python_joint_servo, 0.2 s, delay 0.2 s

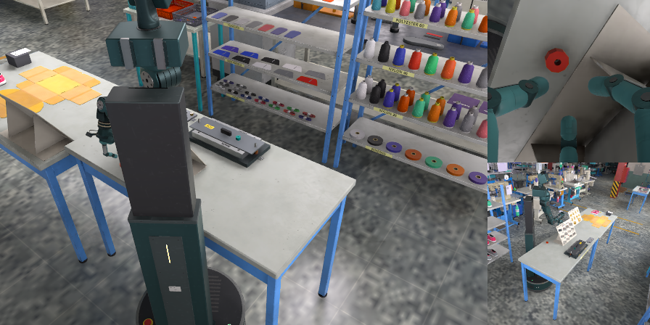R joints -50 20 87 22 -107 92, 350 308 98, 27 -19 -95, 77 -55 33, 47, tips 0 -32 152, 27 16 153, -28 16 153. Torso joints 823. Base. Camera -1118 -319 1204, 78 4 -62, 4 -100 -1
arm.servo_j([-0.872, 0.341, 1.522, 0.383, -1.871, 1.600])
arm.gripper.move(0.047)
arm.move_thumb(0.000, -0.032, 0.152)
arm.move_index(0.027, 0.016, 0.153)
arm.move_middle(-0.028, 0.016, 0.153)
torso.move(0.823)
base.move(0.000, 0.000, 0.000)

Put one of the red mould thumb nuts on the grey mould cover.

arm.servo_j([-0.870, 0.342, 1.495, 0.383, -1.846, 1.591])
arm.move_index(0.027, 0.016, 0.152)
arm.move_middle(-0.027, 0.016, 0.152)
